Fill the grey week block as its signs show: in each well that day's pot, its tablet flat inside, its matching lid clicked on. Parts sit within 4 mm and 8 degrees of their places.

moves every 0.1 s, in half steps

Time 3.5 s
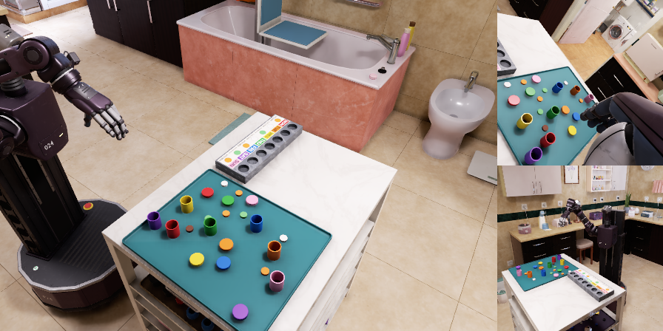C542 R419623424500600500596500471080t513490603i518589604m503590605r489590602l476588586e335603419

R499500502
R499496502
R499486502e500488500
R500474504e500474500
R500460504e500460500
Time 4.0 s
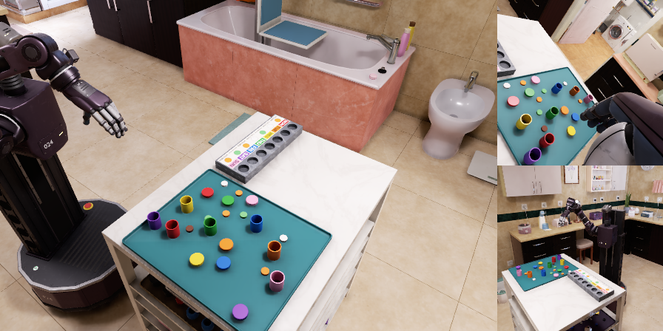C542 R419621423500600500596500471080t513490603i518589604m503590605r489590602l476588586e335601420

R500450504e502454501
R499440502e503452504
R499444502e502454501
R499452502e500454500
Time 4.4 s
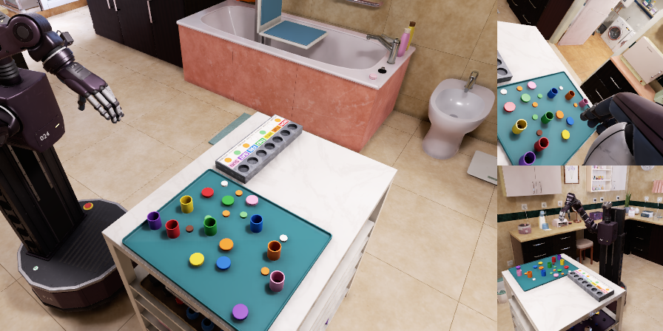C542 R419610424500600500596500471080t513490603i518589604m503590605r489590602l476588586e335592420

R501456503e499454497
R501454503e498454499
R501452503e500454500
R499452502e500454500
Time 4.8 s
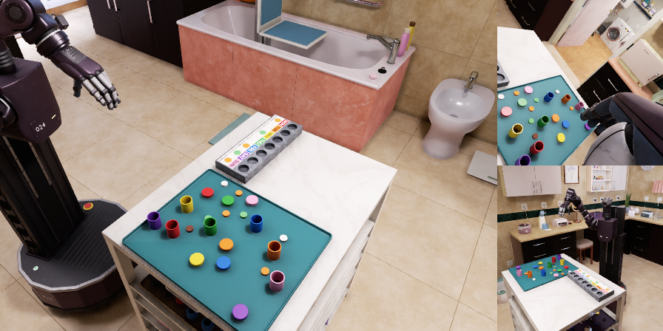C542 R419602424500600500596500471080t513490603i518589604m503590605r489590602l476588586e335583420

R498452504e498454499
R498454504e499454497
R499454502e499454497
R499454502e499454497
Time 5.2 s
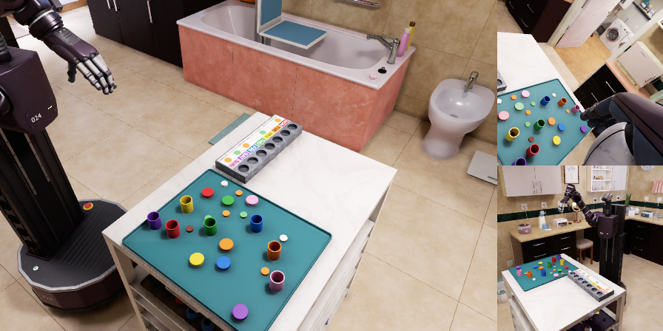C542 R419592424500600500596500471080t513490603i518589604m503590605r489590602l476588586e335574420

R501452503e500454500
R500454504e500454500
R500458504e498456499
R499466502e496458495
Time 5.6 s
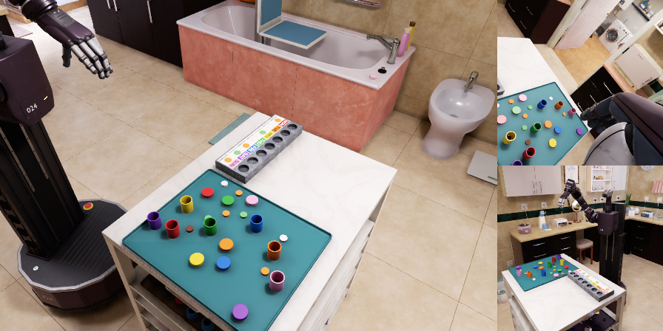C542 R419584424500600500596500471080t513490603i518589604m503590605r489590602l476588586e335564420

R499478502e497468494
hold
hold
hold
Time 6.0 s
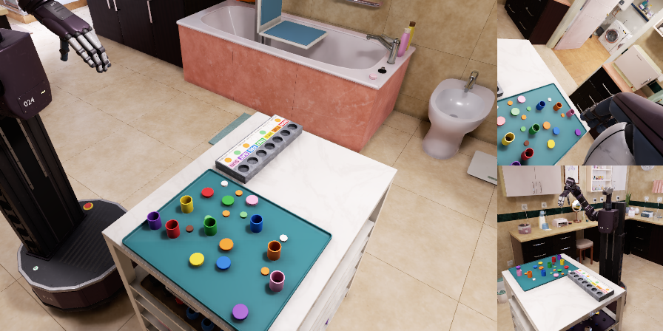C542 R419581424500600500596500471080t513490603i518589604m503590605r489590602l476588586e334560419

hold
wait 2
Rr500496501
Ri501500500m501500500r500476499l501487505
Ri502500500r501450481l504461502
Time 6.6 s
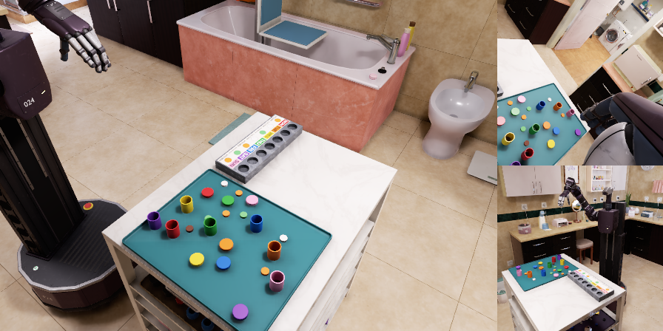C542 R419581424500600500596500471080t513490603i518589604m504590605r489582603l477585587e335560419

Rm502500500r502451459l506447481
Rr502472457l505461461
Rr501493473l502484466
hold
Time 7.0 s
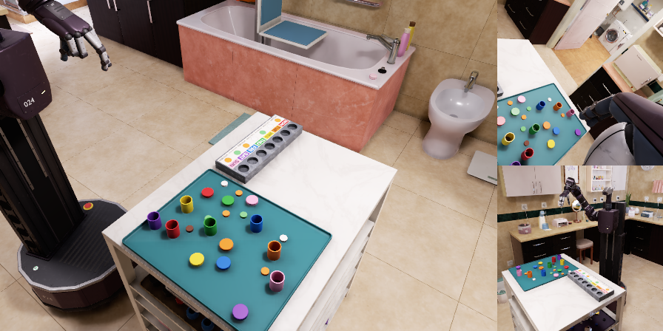C542 R419581424500600500596500471080t513490603i520589604m505590605r491533559l482531556e335560419

Rr500501497
R501500503r500500499l501500498
R507506499r500500499
R521520495
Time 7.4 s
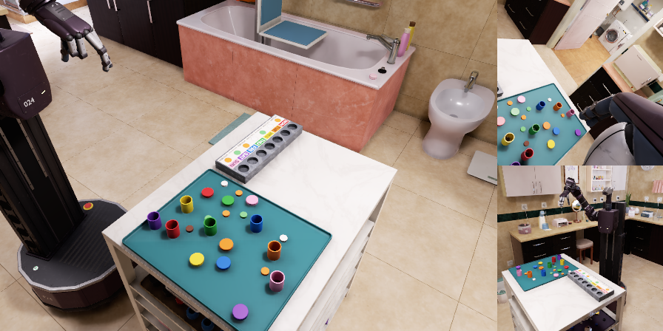C542 R420582423500600500596500471080t513489603i520589604m505590605r491534556l482532552e335561419

R539540489e532524485
R556562484497500501500e548538477
R570584478497498501500l500501499e560552470
R579604473498498499500e566562469
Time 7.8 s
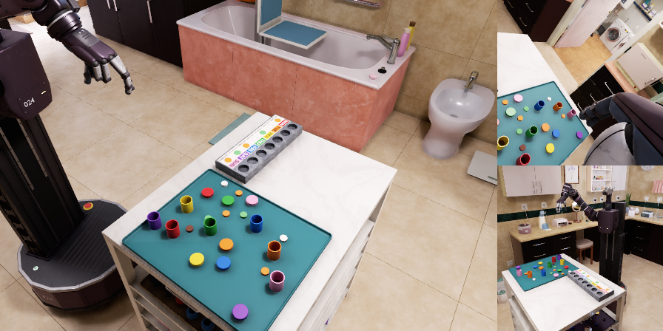C542 R432595419499600499596501472080t513489603i520589604m505590605r491534555l482532551e344567416

R583622471e568576465
R581638470e568588465
R575654469e563600465
R566664469e555608468
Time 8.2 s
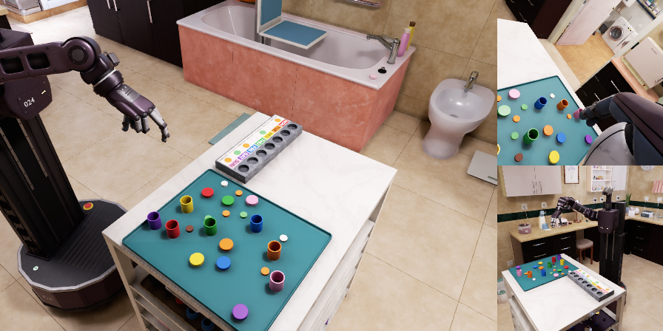C542 R447623413499600499596501472080t513489603i520589604m505590605r491534555l482533551e357583410

R552666468501500498500e542612470
R537664472502502496500e532610474
R523656473e521606477
R511642479e512596481
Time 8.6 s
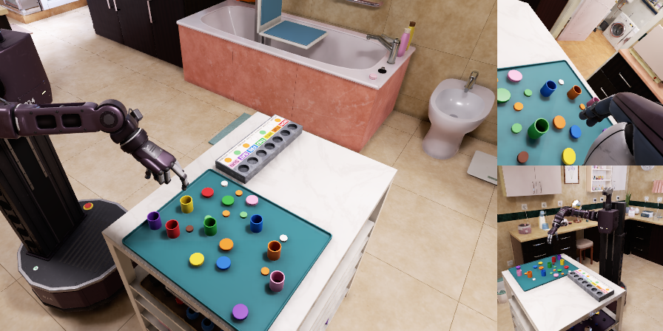C542 R454655407500600500596500471080t513489603i520589604m505590605r491534555l482533551e364605405

R503622481500502500500e505584487
R498598486e505570491
R496570491e501552494
R496540495
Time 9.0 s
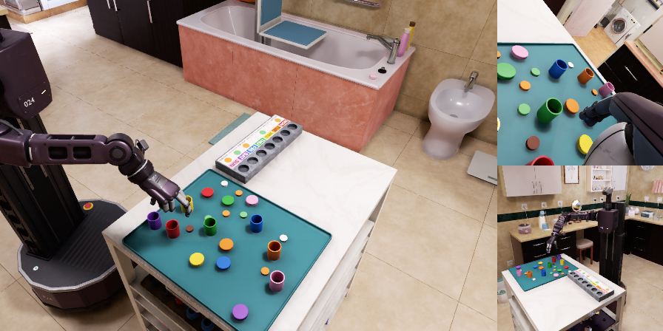C542 R454673404500600500595500470080t513489603i520589604m505590605r491534555l482533551e365619403

R496518500
hold
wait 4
R498494504
hold
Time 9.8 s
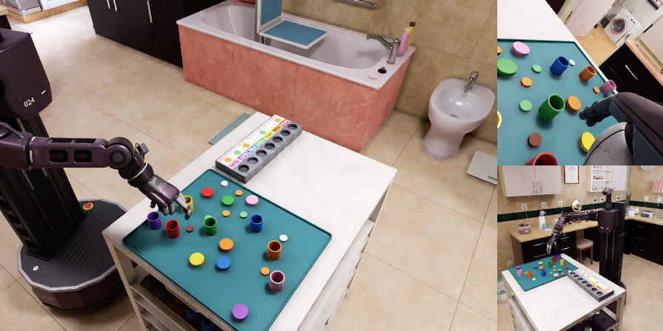C542 R454674404500600500595500470080t513489603i520589604m505590605r491534555l482533551e365620403

R498496504
hold
hold
R498508504500494500500t500511501i500487501m500488500
R498520504500488500500
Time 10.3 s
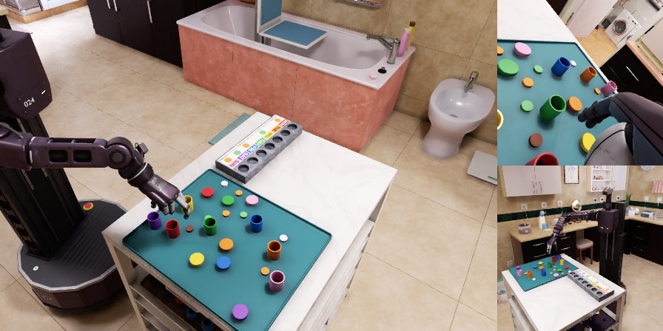C542 R454675404500600500596500473074t513495604i520581606m505583605r491534555l482533551e365620403

R498536504498480499500t500507501i500494500m500490500
R498544504498476499500t500505500i500498500m500496500
R495540504500480500500t500509501i500496501m500496500l500500499
R496528503500488500500t500502500i500498500m500499500
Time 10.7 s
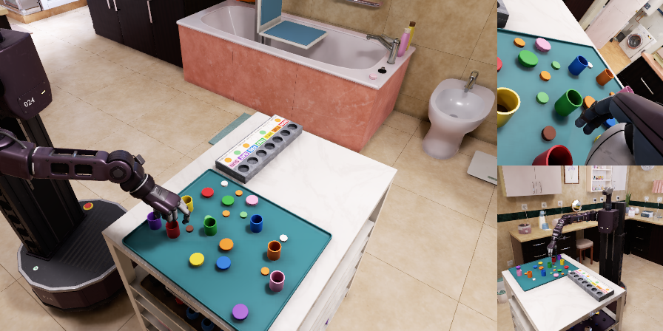C542 R454683405500600500599500486058t513504605i520575606m505576605r491534555l482533550e365625402

R498512504t500508500i500495500m500495499r500500499
Rt500497499i500502499m500501500r500501500
hold
Ri500503500r500500501
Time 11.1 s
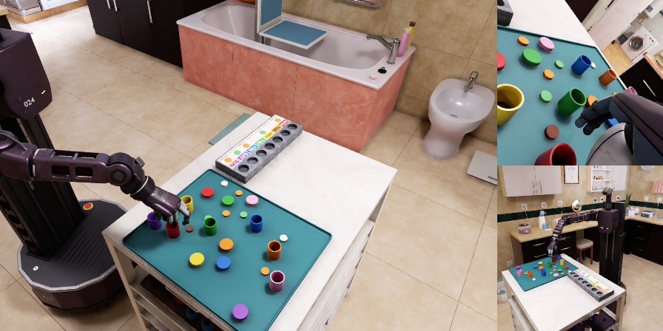C542 R454684405500600500599500487060t513503604i520576605m505576605r491534555l482533550e365626402

Rt500498500
R499506502t500506500i500494500m500495500
R499520502i500495500
R499528502i500496500m500495500
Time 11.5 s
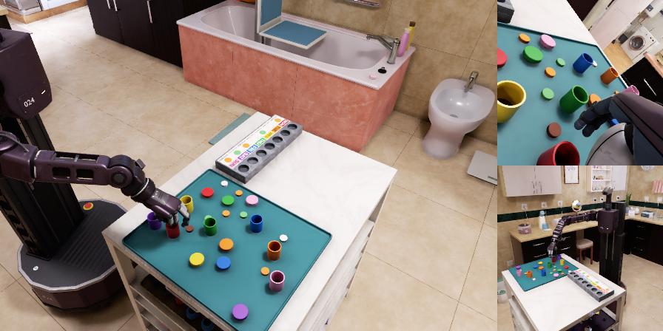C542 R454686405500600500599500487051t513507604i520572605m505572605r492534556l482533550e365627403

R499528502t500505500i500495500m500495500
R499524502t500505500m500495500
R499516502t500505500i500495500m500495500
R499508502t500504500i500495500m500495500
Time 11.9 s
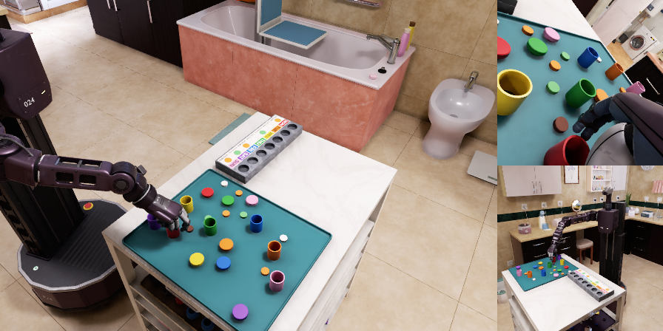C542 R454691405500600500599500487040t513513604i520566605m505566605r492534556l482533550e366630403

Rt500504500i500495500m500495500
Rt500504500i500495500m500495500
Rt500504500i500495500m500495500
Rt500504500i500495500m500495500
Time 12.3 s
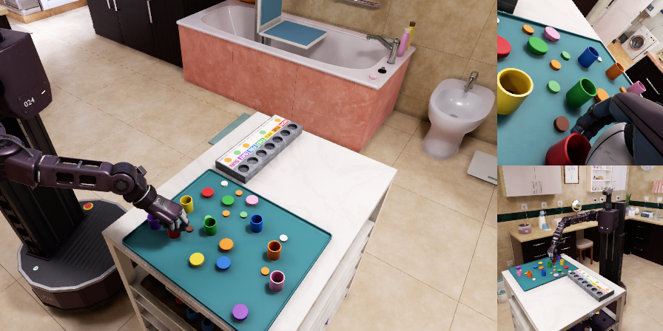C542 R454691405500600500599500487031t513516604i520560605m505560606r492534556l482533550e366630404

Rt500499500i500495500m500499500
R499490502t500501500i500499500m500499500
R499476502t500508499i500498500m500496499r500500499
R501454507500504500500t501515497i500496498m500493497r500500497l501500498
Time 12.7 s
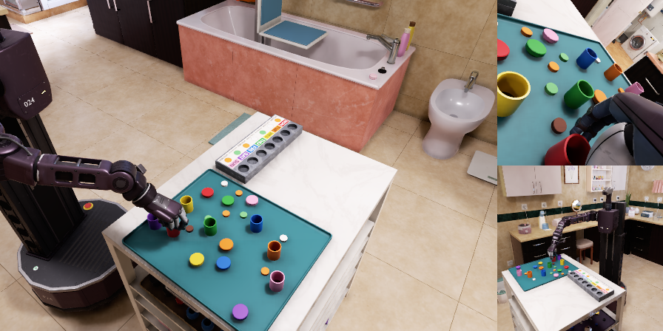C542 R454688404500600500599500486029t513517605i520559606m505559606r492534555l482533550e365629403

R502434517500510500500t501516496i499493498m500492497
R509428539500514500500l501500498
R519434564500518500500t501515497i499492499m499491498r500500498l501500498
R526452585500520500500r500500498
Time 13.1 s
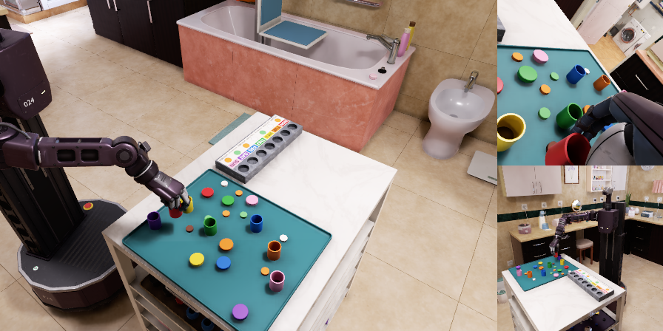C542 R456676413500600500597500476028t513518604i520558605m505559605r492534552l483533547e367622404

R531470597500522500500i499492498r500500498l500500498
R533486602500520500500
R534494605500520500500t501516496r500500498l500500498
R531498601500520500500
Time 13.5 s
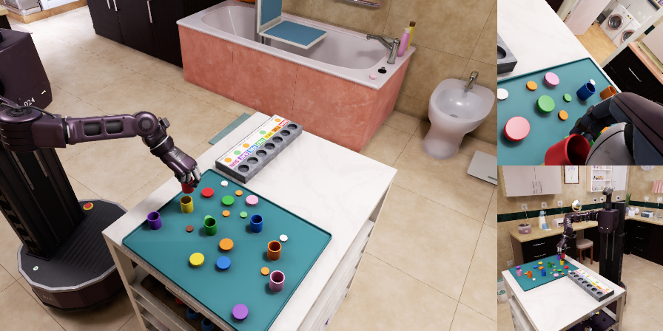C542 R463673433500600500593500463028t513517604i520558605m504558606r492533550l482533545e376619415

R529498601498520499500
R527498591498518499500r500501498l500501499
R522498575500514500500
R514500548500510500500
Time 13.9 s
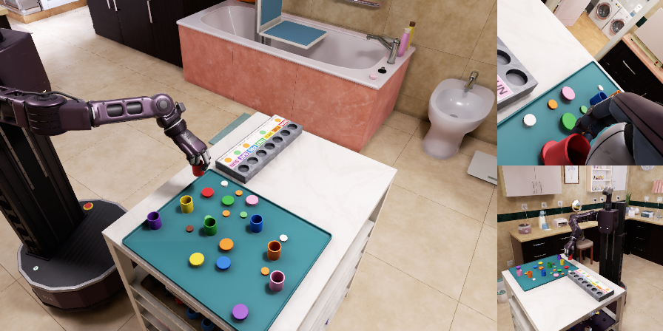C542 R468673449500600500588500453028t513518604i520558605m504558606r492534548l482534544e385619430

R506500523
hold
hold
R497498501
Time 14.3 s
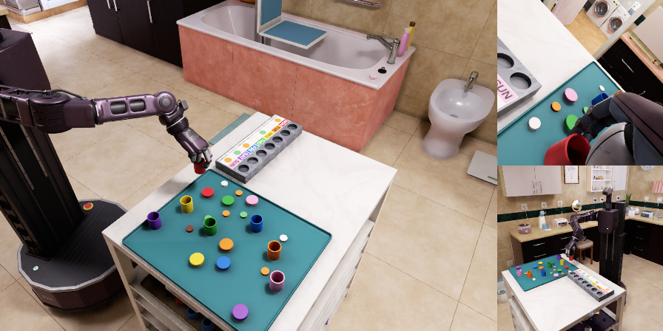C542 R468673450500600500587500452028t513518604i520558605m504558606r492534548l482534544e386620433

hold
hold
hold
B505500505
B515500514
